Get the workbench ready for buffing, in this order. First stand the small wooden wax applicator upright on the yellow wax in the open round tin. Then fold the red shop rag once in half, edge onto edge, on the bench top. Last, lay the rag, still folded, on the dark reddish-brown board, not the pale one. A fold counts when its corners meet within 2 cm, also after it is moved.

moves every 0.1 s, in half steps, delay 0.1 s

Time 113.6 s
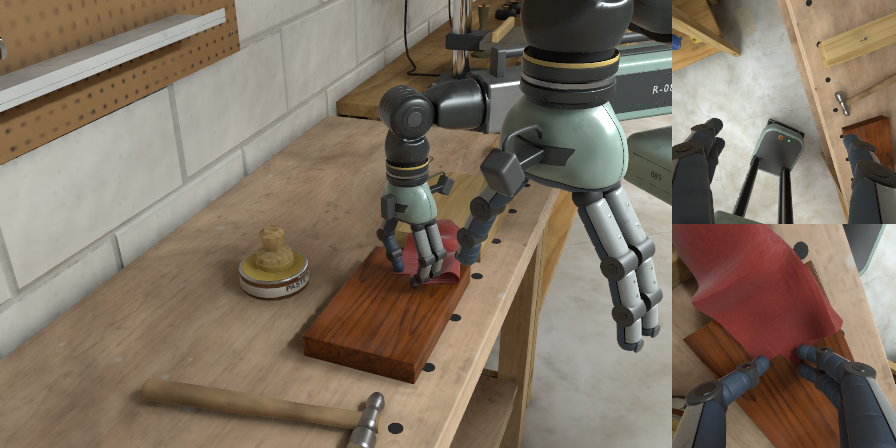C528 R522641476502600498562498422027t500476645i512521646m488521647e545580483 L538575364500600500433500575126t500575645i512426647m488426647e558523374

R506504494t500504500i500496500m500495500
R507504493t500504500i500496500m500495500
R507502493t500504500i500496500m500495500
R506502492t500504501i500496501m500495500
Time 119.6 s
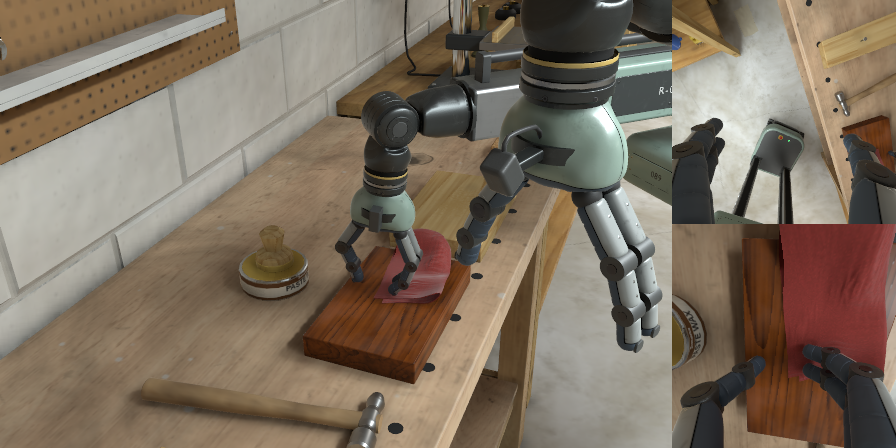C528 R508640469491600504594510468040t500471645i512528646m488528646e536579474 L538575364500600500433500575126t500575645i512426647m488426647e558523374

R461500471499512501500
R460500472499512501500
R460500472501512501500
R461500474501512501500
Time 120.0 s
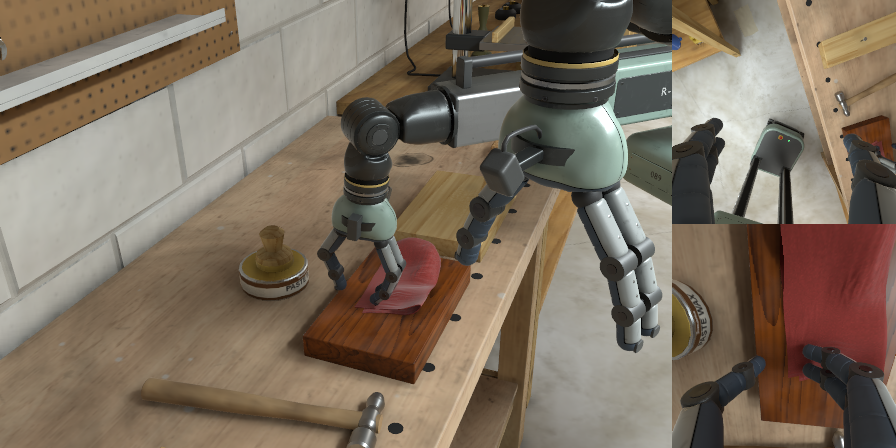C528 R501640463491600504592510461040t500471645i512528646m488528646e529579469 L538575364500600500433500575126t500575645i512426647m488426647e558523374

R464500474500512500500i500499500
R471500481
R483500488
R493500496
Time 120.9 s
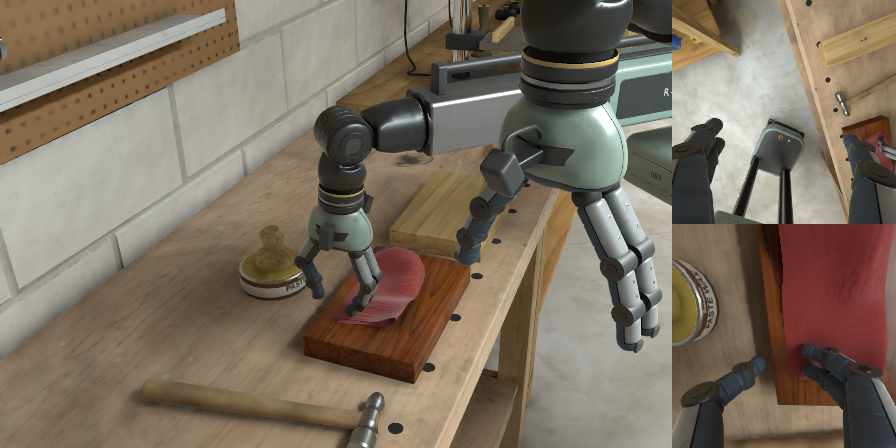C528 R495640459492600505589510455040t500471645i512527647m488528647e523579465 L538575364500600500433500575126t500575645i512426647m488426647e558523374

Ri500501500
R500488503t500490500i500512500m500511500
R500468503i500514500m500514500
R503448511497500500500i500514499m500514499
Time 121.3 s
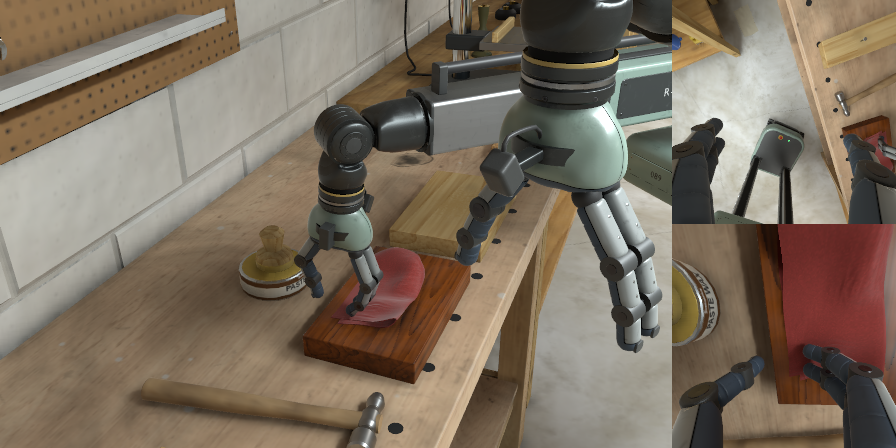C528 R494638459491599505589510455053t500465645i512535647m488535647e523578465 L537575364500600500433500575126t500575645i512426647m488426647e558523374

R508434526492500497500i500505499m500505499
R517440553485500493500i500499500m500499500
R526458583478500488500
R534478606472502485500m500498500
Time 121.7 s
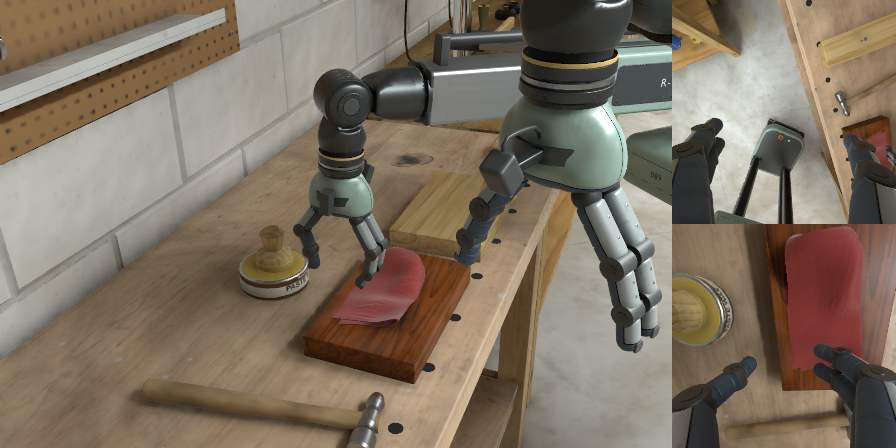C528 R497628466495600498589504454061t500461645i512539647m488539647e524569475 L537575364500600500433500575126t500575645i512426647m488426647e558523374

R539488617468502484500i500499500
R547496613464502485500
R555504605462500489500
R557510589463500493500
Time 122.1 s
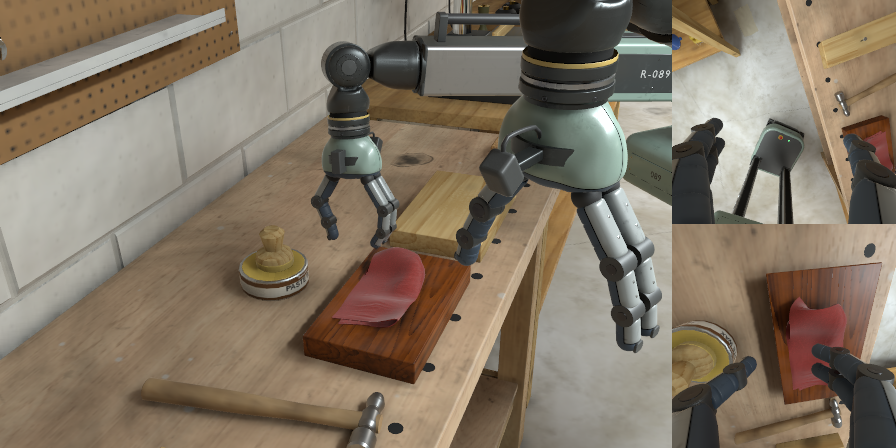C528 R505628485503597477588486454060t500461645i512538647m488538647e528570502 L537575364500600500433500574126t500575645i512426647m488426647e558523373

R549510569469500496500
R534506545477500497500
R519502523
hold
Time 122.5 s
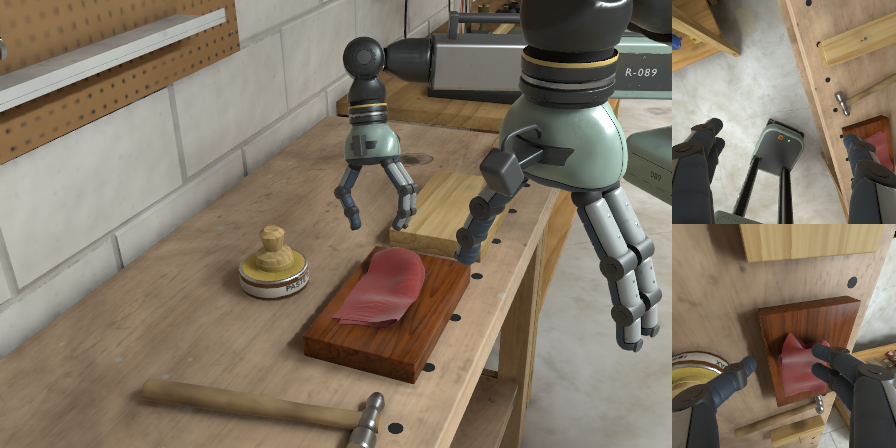C528 R512629495505592462588478457060t500461645i512538647m488538647e534574517 L537575364500600500433500575126t500575645i512426647m488426647e558523373

R503498500500500500500
hold
R500500500
R499500499502502496500t500505500i500495500m500490500
R497502494502504490500
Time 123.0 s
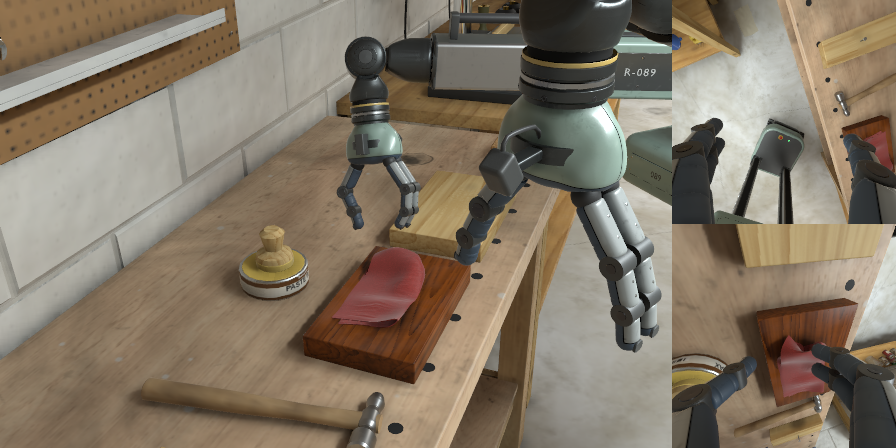C528 R512629495505592462587477457058t500462645i512537647m488537647e534574517 L537575364500600500433500575126t500575645i512426647m488426647e558523374

R497504489505506482500t500505500i500495500m500495500
R496508482506510472500t500505500i500495500m500496500
R495510477508512465500t500505500i500495500
R494512476508514462500t500501500i500499500m500499500
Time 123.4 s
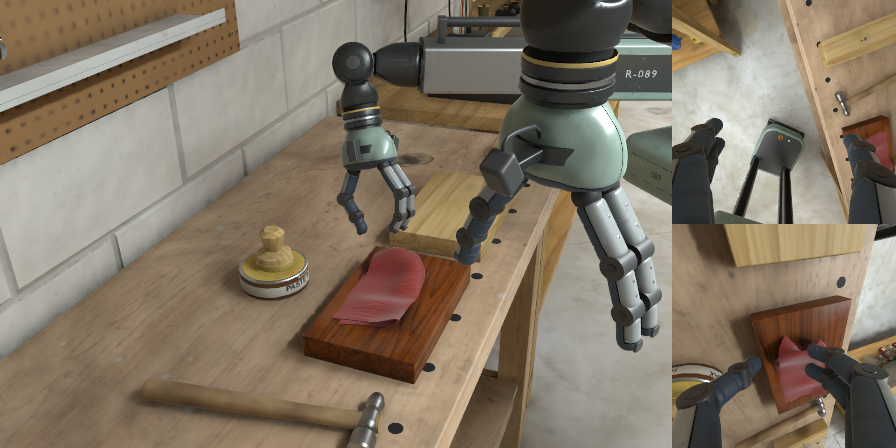C528 R511631492517592464581466452045t500468645i512531647m488529647e526575514 L537575364500600500433500575126t500575645i512426647m488426647e558523374

R494512476508514462500t500507499i500494499m500494499
R495514477507514463500t500501500i500499500m500499500
R498518480505512470500t500508499i500493499m500494499
R500522486503508480500t500499500i500499500m500501500
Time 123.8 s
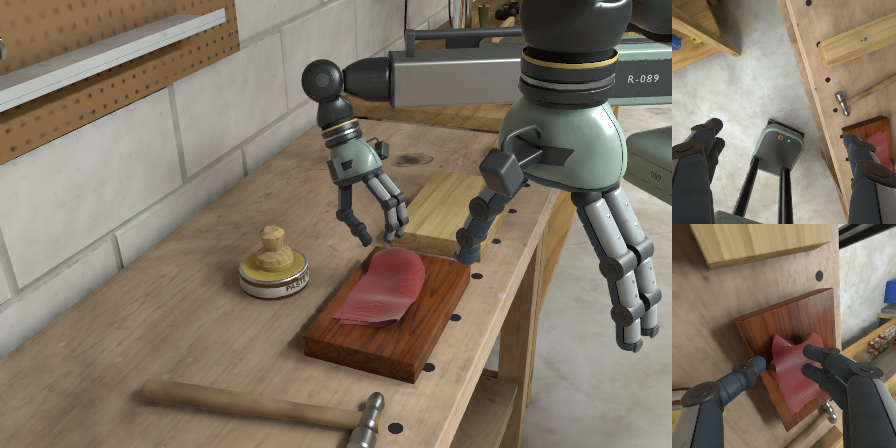C528 R511633488534588466568452444038t500472645i512528646m488526646e515579509 L537575364500600500433500575126t500575645i512426647m488426647e558523374

R506524486503504489500
R512520486t500497501
R516514485
R519506485i500501500
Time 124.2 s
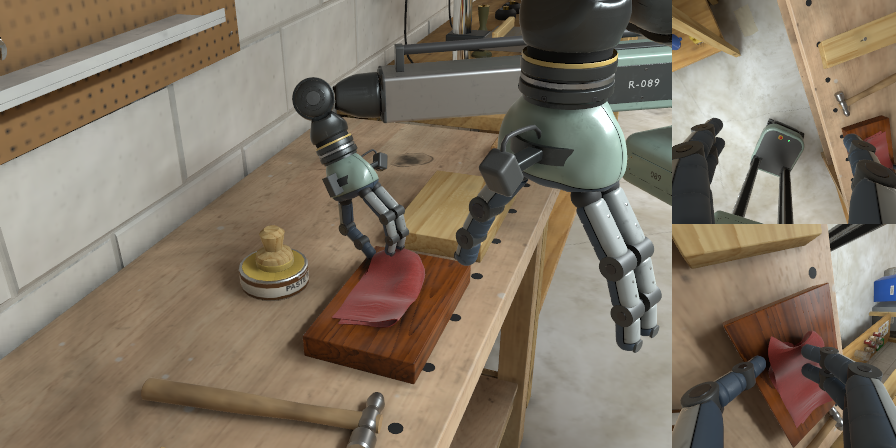C528 R512637486538587467564450442039t500471645i512527646m488527646e515583507 L537575364500600500433500575126t500575645i512426647m488426647e558523374

R520500484
R520498484
R515498486
R509498492
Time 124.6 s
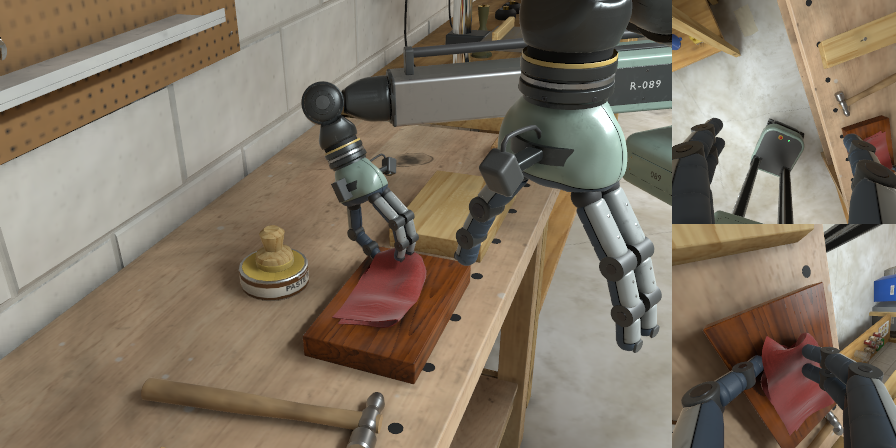C528 R516637483537587467564450442039t500471646i512528646m488527646e518584505 L537575364500600500433500575126t500575645i512426647m488426647e558523374

hold
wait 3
Rt500506500i500496501m500496501
R499500501
Ri500495500m500496500
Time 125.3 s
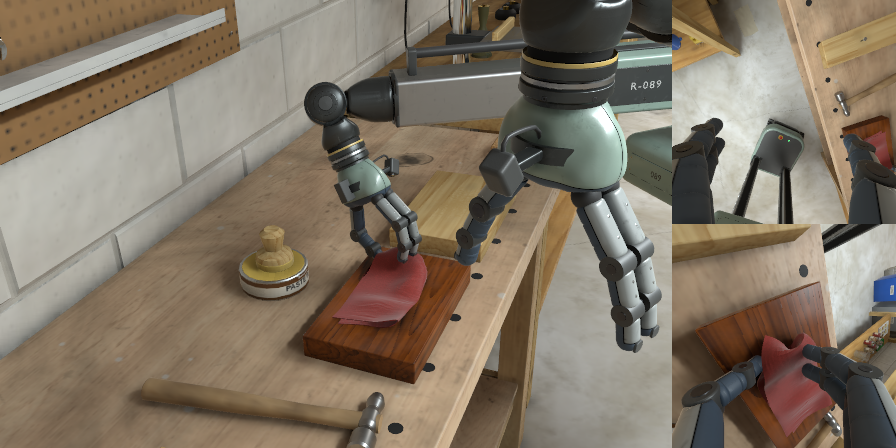C528 R516637483537587467564450442036t500473646i512526647m488526647e518584504 L537575364500600500433500575126t500575645i512426647m488426647e558523374

R497500503t500506500i500494500m500494500
R498500504t500506500i500494500m500494500
R498500504t500506500i500494500
R498502504t500506500i500494500m500494500
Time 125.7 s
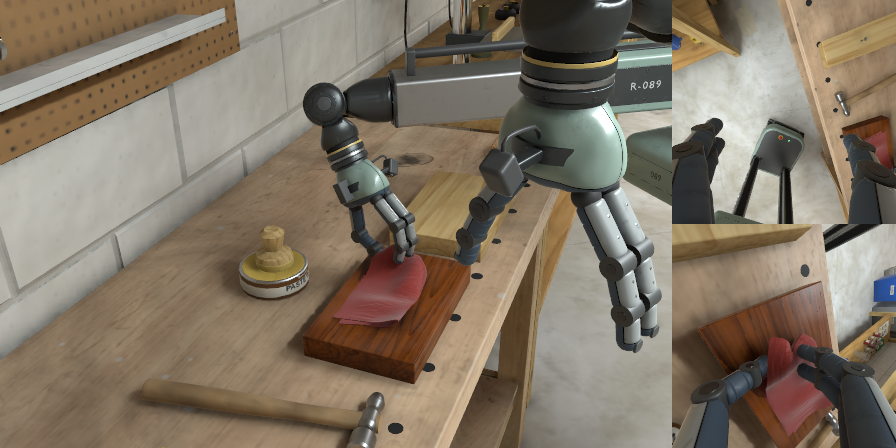C528 R515638483537587467564450442023t500480646i512520647m488520647e518584505 L537575364500600500433500575126t500575645i512426647m488426647e558523374

R497502503t500506500i500494500m500494500
R497502503t500506500i500494500m500494500
R497500503t500506500i500494500m500494500
R497500503t500506500i500494500m500494500
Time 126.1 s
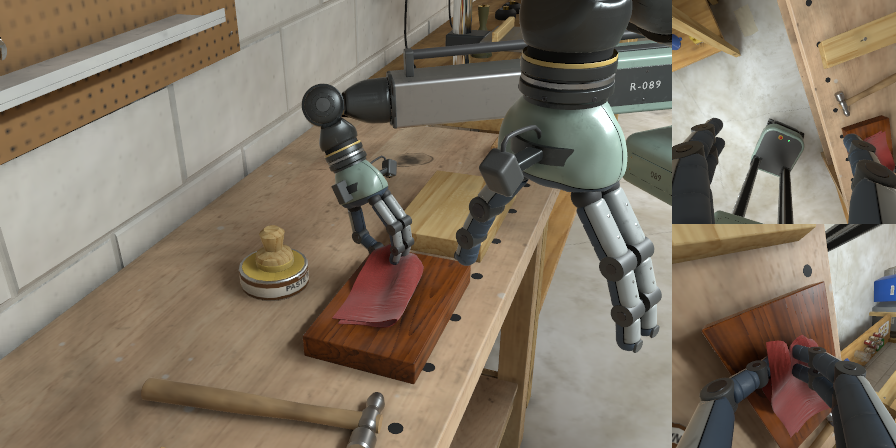C528 R515638484537587467564450442010t500487646i512514647m488514647e517584505 L537575364500600500433500575126t500575645i512426647m488426647e558523374

R497500503t500506500i500493500m500494500
R497502503t500506499i500493499m500494499
Rt500507499i500492499m500493499
Rt500502499i500493498m500492499
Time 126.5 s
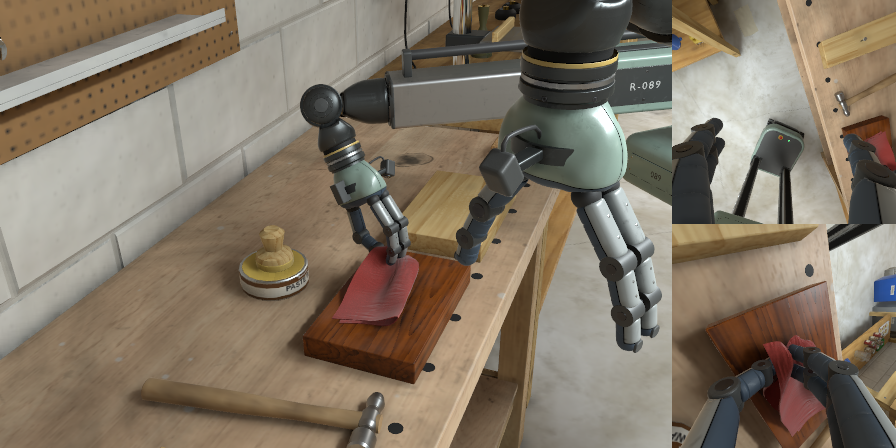C528 R514639484537587467564450442003t500490647i512511648m488510648e516585506 L537575364500600500433500575126t500575645i512426647m488426647e558523374

Rt500506497m500495498
Rt500512495i500489495m500491496
Rt500517492i500486493m500488494
Rt500518492i500485493m500487494
hold
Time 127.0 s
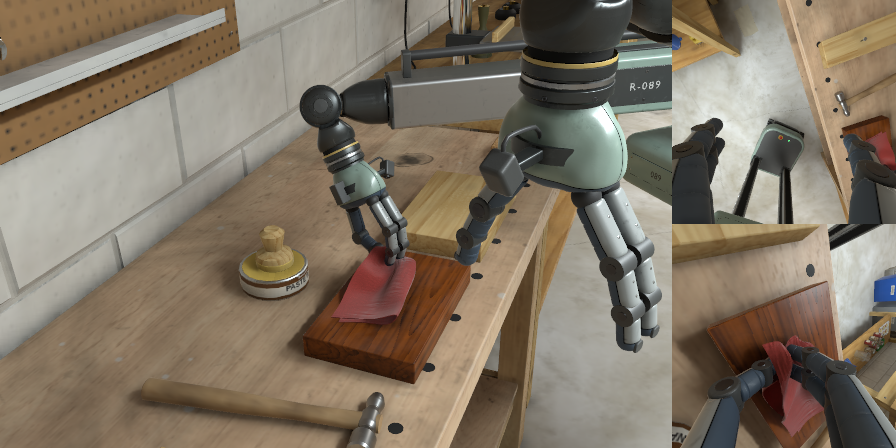C528 R514639484537587467564450442002t500490647i512510648m488508647e516585506 L537575364500600500433500575126t500575645i512426647m488426647e558523374

hold
R504490499
R509480495
R512472492
R514470489
R513470490
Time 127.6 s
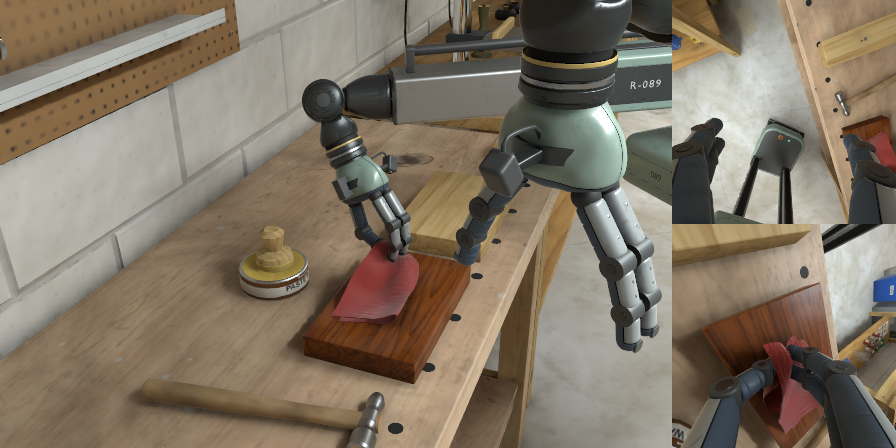C528 R516635483537587467564450442002t500490647i512510648m488508647e518582505 L537575364500600500433500575126t500575645i512426647m488426647e558523374

R512472489
R507482493
R504490496
hold
